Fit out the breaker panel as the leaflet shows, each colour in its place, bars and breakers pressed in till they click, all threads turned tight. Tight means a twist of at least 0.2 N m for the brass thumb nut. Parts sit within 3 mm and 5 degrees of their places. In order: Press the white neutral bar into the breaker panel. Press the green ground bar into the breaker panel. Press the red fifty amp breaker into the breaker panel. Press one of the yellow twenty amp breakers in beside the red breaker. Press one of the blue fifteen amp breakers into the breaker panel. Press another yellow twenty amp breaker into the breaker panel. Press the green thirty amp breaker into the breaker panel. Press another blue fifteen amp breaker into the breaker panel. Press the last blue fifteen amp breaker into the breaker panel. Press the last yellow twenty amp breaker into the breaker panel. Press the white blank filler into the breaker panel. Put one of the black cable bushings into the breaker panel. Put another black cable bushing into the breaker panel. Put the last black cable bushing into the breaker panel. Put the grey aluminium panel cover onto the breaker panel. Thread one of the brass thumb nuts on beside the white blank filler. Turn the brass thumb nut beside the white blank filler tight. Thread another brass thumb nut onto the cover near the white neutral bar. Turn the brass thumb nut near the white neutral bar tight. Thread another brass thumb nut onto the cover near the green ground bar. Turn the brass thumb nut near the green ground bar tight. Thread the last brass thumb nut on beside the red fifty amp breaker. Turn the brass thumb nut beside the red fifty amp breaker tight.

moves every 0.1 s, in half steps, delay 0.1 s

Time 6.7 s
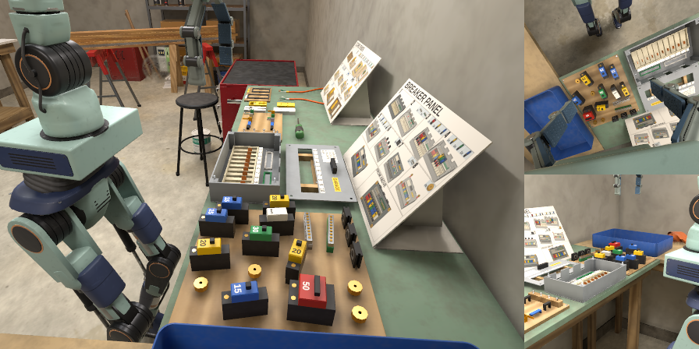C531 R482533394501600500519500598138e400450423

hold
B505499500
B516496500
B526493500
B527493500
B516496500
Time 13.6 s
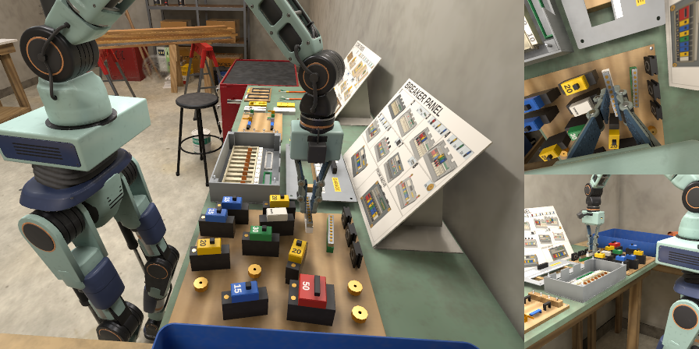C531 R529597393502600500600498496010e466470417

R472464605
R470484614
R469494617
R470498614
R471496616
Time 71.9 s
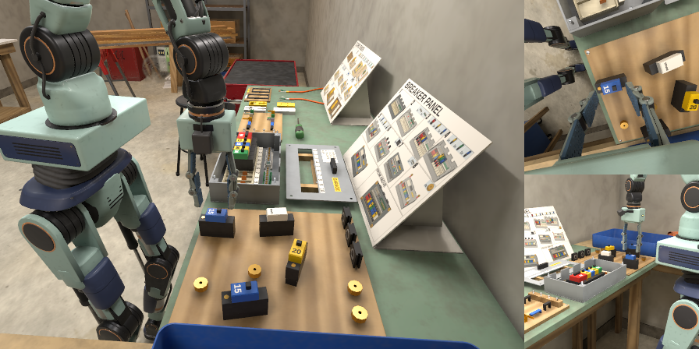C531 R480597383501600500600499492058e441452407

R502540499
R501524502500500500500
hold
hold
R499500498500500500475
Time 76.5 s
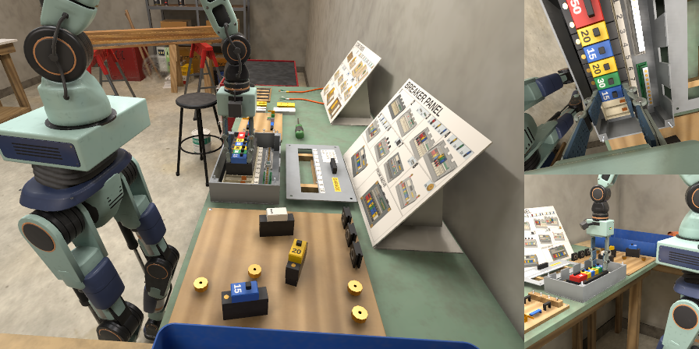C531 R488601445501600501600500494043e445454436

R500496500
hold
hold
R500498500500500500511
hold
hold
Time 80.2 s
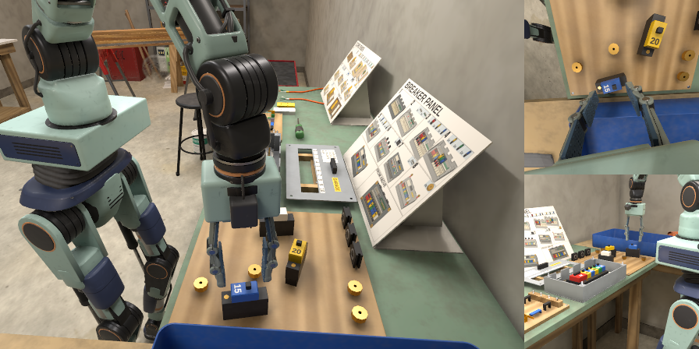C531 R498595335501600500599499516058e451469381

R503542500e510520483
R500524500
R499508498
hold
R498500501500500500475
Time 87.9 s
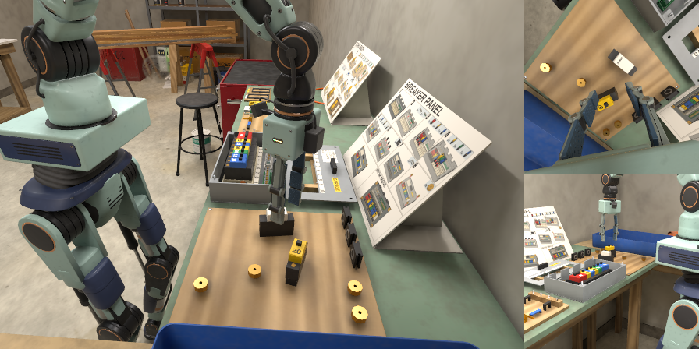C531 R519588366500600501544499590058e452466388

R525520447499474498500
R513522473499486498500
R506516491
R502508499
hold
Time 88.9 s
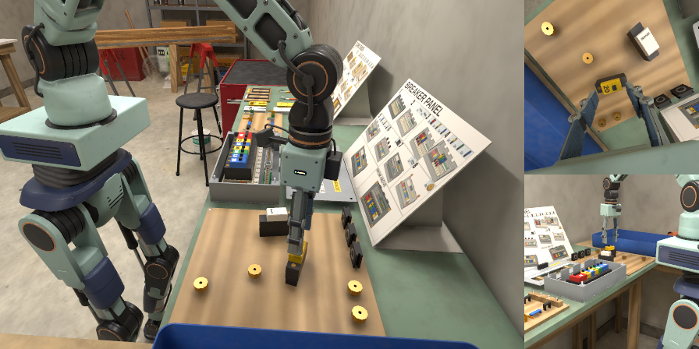C531 R522597359501600501532499595058e456473382

R502540499
R500522500
R500508500
hold
R500500500500500500475
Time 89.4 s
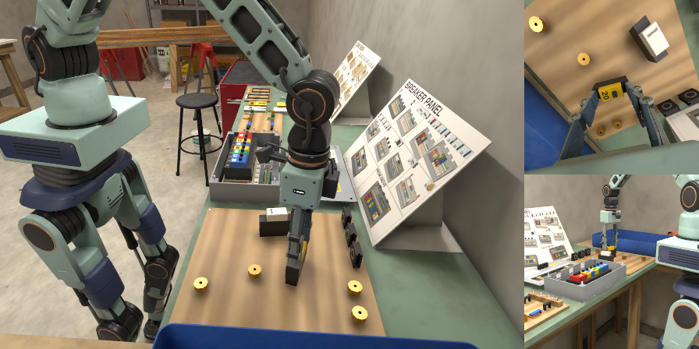C531 R523602358501600500532499595058e459476381

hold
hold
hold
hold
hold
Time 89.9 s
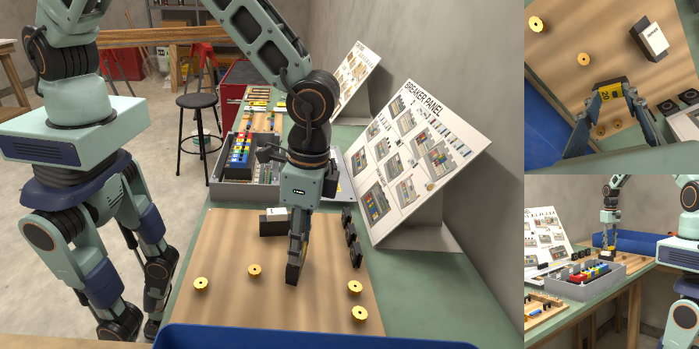C531 R523602358501600500532499595043e459476381

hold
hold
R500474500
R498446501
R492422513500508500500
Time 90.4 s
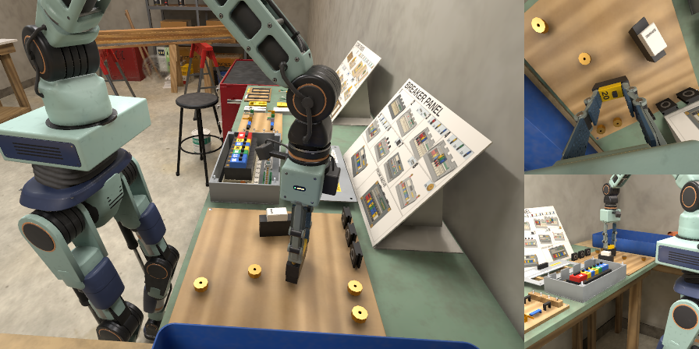C531 R523597358501600500532499595043e457473382

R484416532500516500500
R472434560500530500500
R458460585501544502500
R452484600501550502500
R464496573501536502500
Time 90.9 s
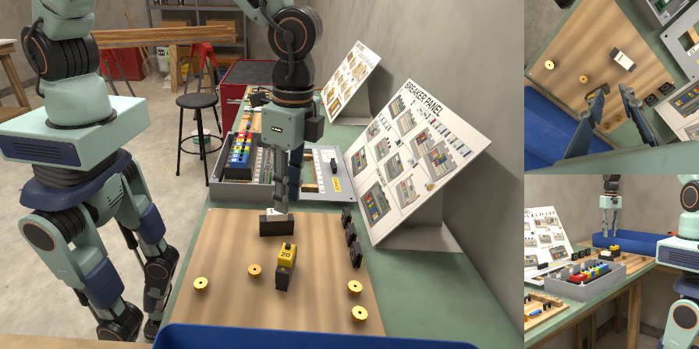C531 R514582376502600500560499580033e447458396

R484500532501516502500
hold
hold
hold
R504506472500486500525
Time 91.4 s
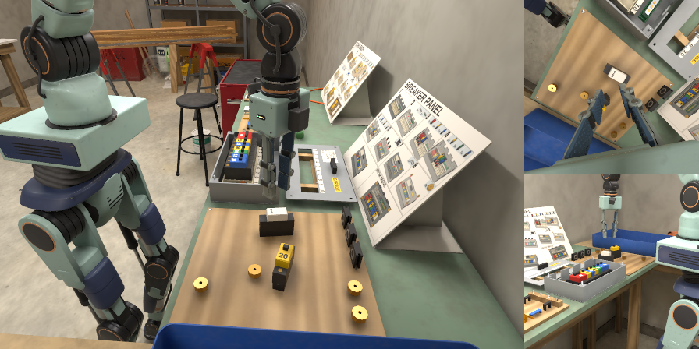C531 R512582380501600501565499576033e446457399

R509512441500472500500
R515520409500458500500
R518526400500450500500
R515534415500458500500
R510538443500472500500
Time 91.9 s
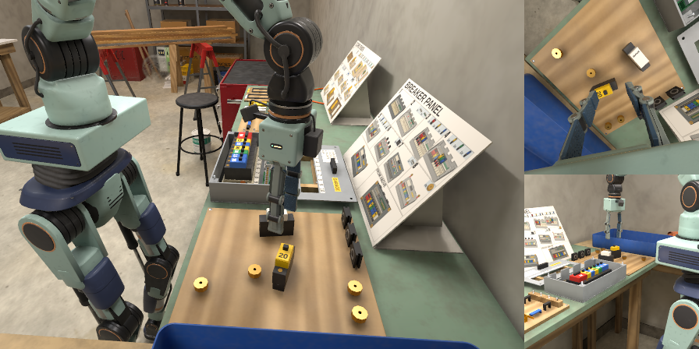C531 R515588359500600501535499594058e450466385

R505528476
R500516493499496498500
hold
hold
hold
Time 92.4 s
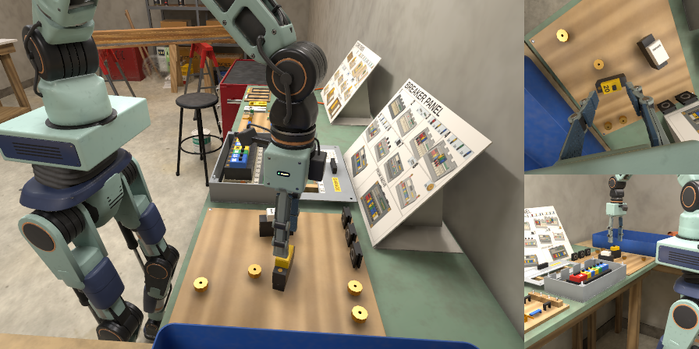C531 R516592355501600501529499596058e451469382

R501520502
R503538500
R503548500
R502540499
R498524501
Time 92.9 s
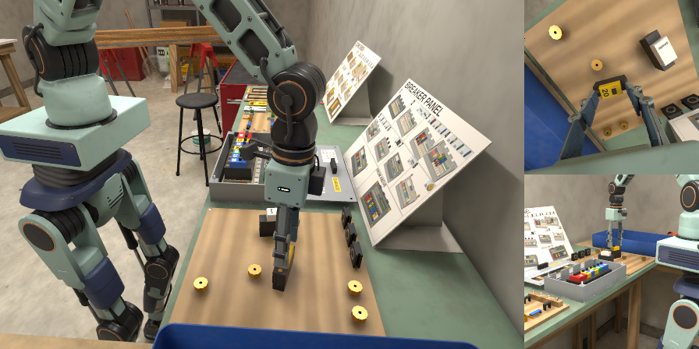C531 R516601356501600501529499596058e455473380

hold
hold
R500500500500500500475
hold
hold
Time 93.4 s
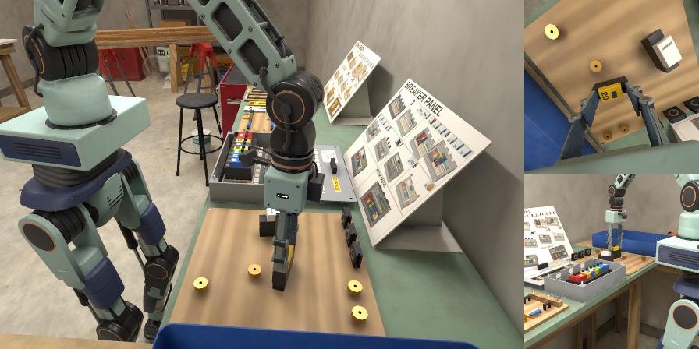C531 R516602356501600501529499596049e455474380

hold
hold
hold
hold
hold
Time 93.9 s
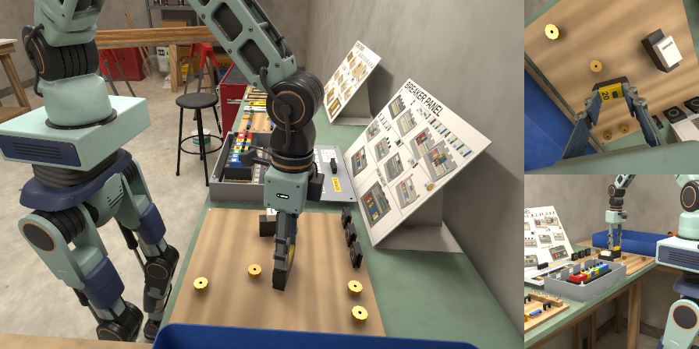C531 R516602356501600501529499596043e455474380

hold
hold
R500474500
R500446503
R495422514500506500500
R486418532500516500500
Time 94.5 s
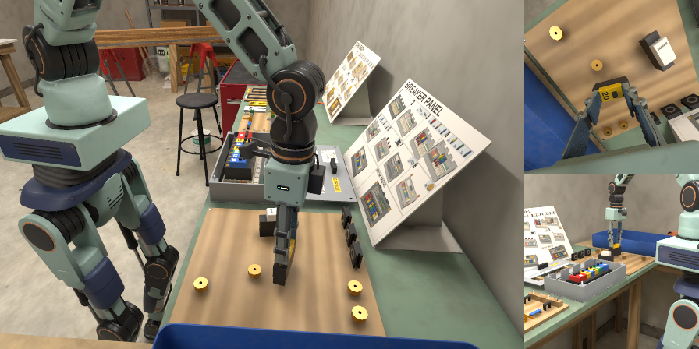C531 R516595356501600501530499595043e451468383

R476432562500532500500
R465458590501544502500
R459482607500552503500
R458496608501554502500
R457504611501556502500
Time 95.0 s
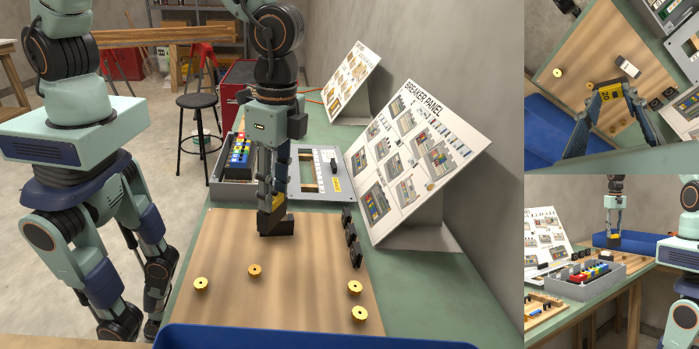C531 R508582377501600500562499578043e443455400

R457506611501556502500
R459506610501556502500
R457506611501556502500
R456506609501556502500
R457510611500556500500
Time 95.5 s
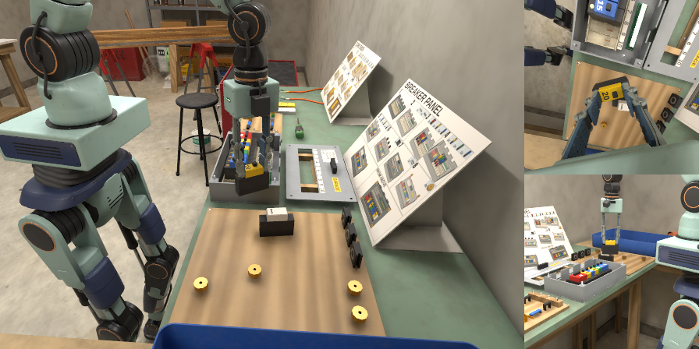C531 R496584407501600500593499537043e437449417

R461516603502552499500
R463526592503548500500
R474536566501534502500
R487540537501518502500
R496530515503508500500e524512499
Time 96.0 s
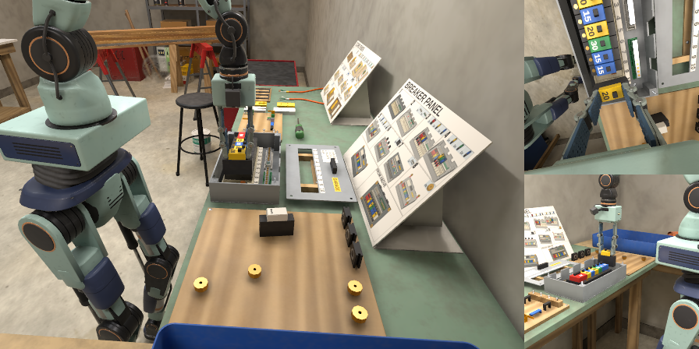C531 R487591431501600500600499498043e438449427

R500514503e512506493
R499504498e504502495
Re502500499
hold
hold
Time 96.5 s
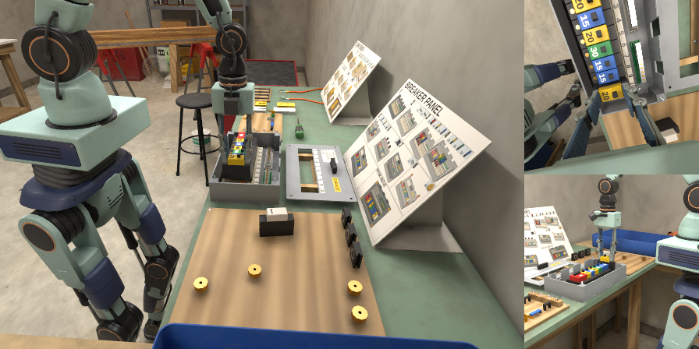C531 R487594432501600501600499495043e440450426

R501512504
R500522507
R501526504
R500524500
R500524500
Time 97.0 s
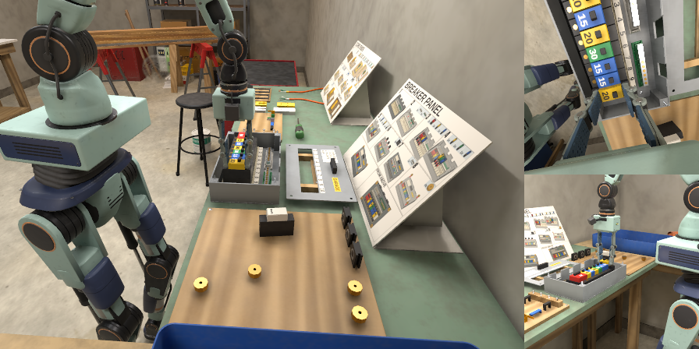C531 R487600433501600501600499495043e445453427

R500522500
R498524501
R501530502500500500500
hold
hold
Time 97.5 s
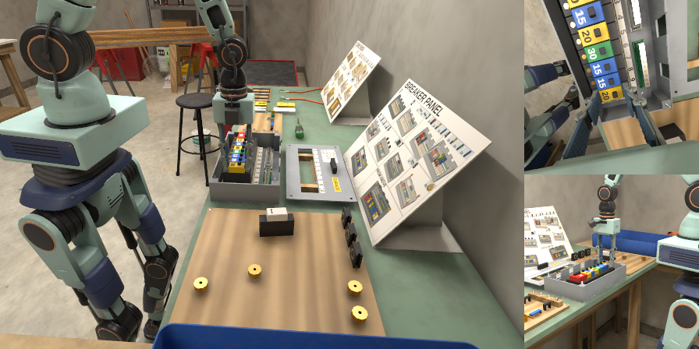C531 R487601432501600501600499495043e447453427

R500514500
R500500500
R500498500
R501496502
hold
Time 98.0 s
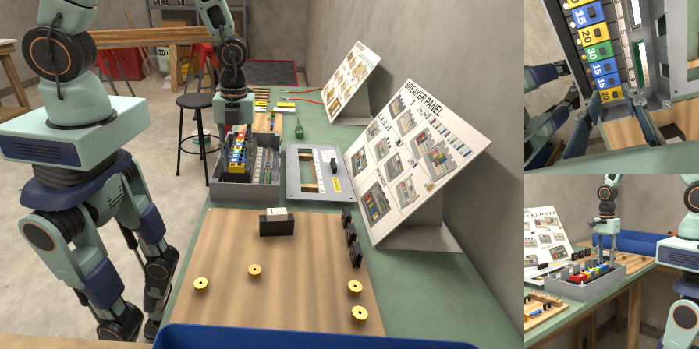C531 R487601432501600501600499495043e446453427

hold
R501498502500500500511
hold
hold
hold
R499486498
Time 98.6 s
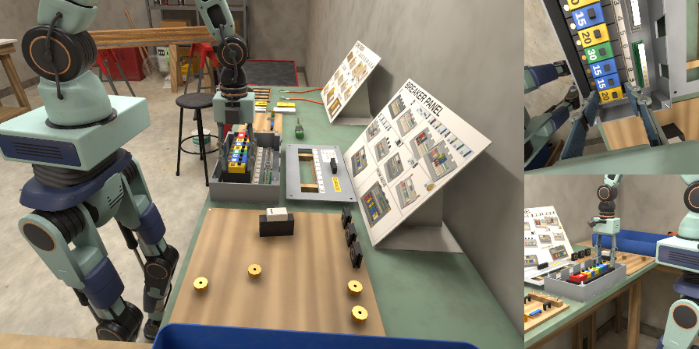C531 R487601433501600501600499495054e446453428

R499462496
R511450475500498500504
R532456442500494500500
R549470415500492500500
R557482401500492500500
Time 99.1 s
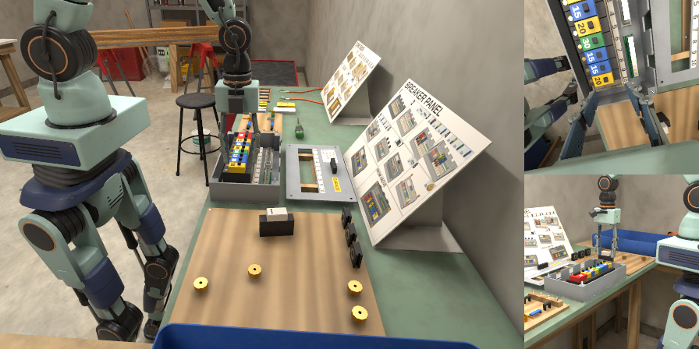C531 R493590422501600501600499499058e440450422

R558490396498492501500
R558494396498492501500
R556498397500492500500e531526448
R554500398499490498500e531528445
R545508415499492498500
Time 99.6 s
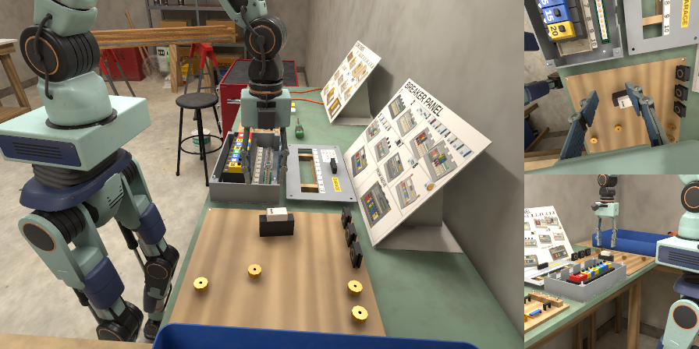C531 R508589394500600501600500507058e448456408

R533518444499496498500
R519522469499498498500
R507514490
R500508497
hold
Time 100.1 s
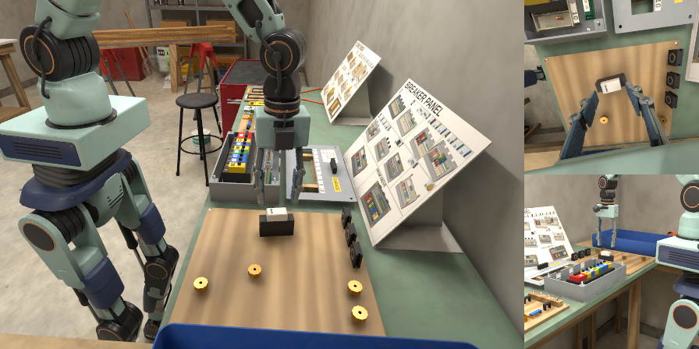C531 R513592385501600501600499509058e453460403

hold
hold
R501520502
R501540502
R501548502
R500540500
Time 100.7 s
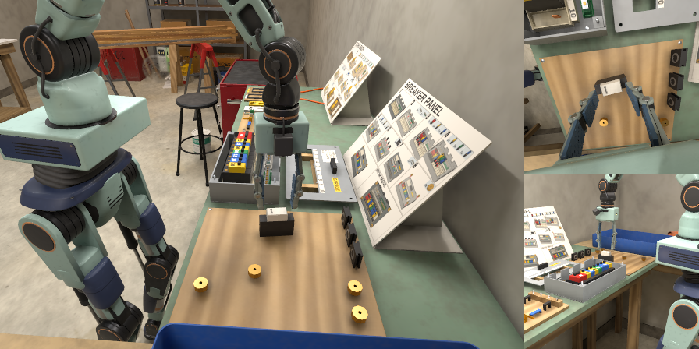C531 R513598385501600500600499509058e457464402

R498524501
hold
hold
R500500500500500500475
hold
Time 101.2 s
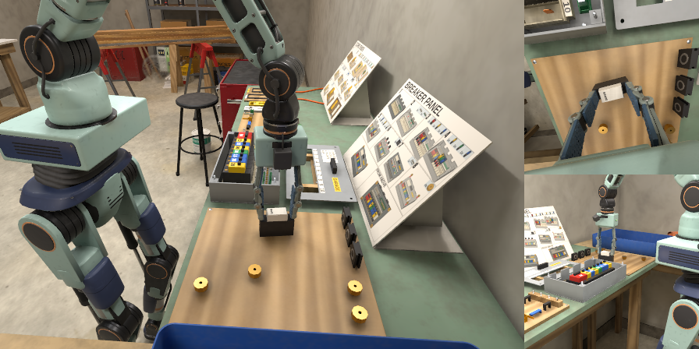C531 R513602385501600500600499509058e458465402

hold
hold
hold
hold
hold
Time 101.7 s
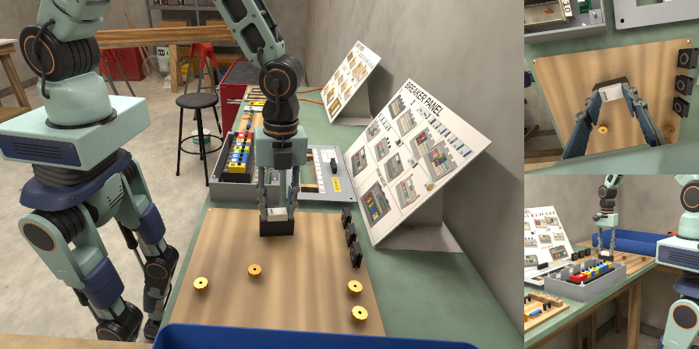C531 R513602385501600500600499509043e458465402

hold
hold
hold
R493478510
R483454527500502500500
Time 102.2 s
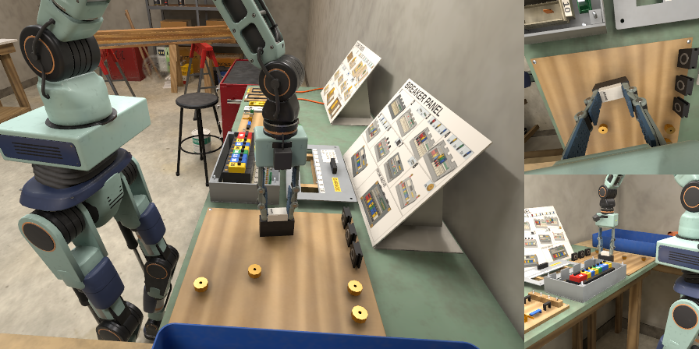C531 R513601386501600500600499509042e457464403

R466440555500506500500
R450442577501508502500
R441442588501510502500
R439446592501510502500
R435452597501510502500
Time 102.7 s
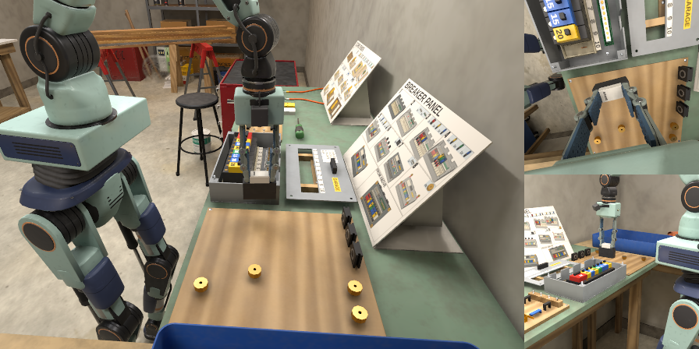C531 R500585406502600500600498502042e440450415

R437464596500510503500
R445500580500508503500
R459538562501506502500
R478560534
R494560512
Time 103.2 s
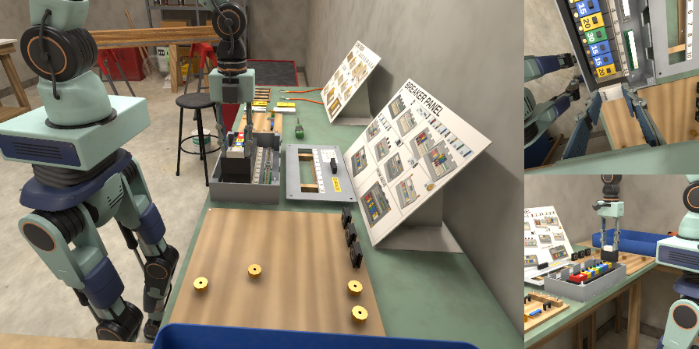C531 R487588425501600500600499496042e435447423

R498542501
R500520500
hold
R500502500
hold
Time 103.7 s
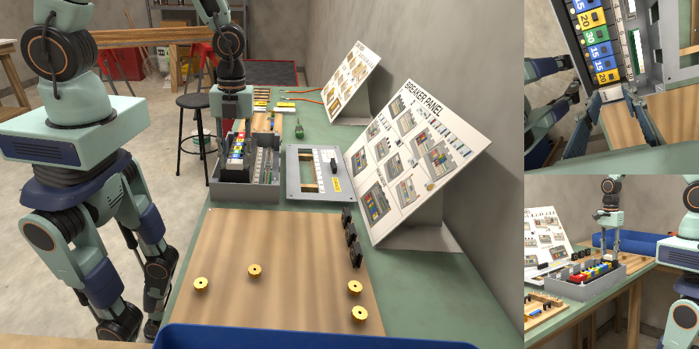C531 R487594425501600500600499496042e440450423

hold
R500510503
R500522507
R501528504
R501526502
R500524500
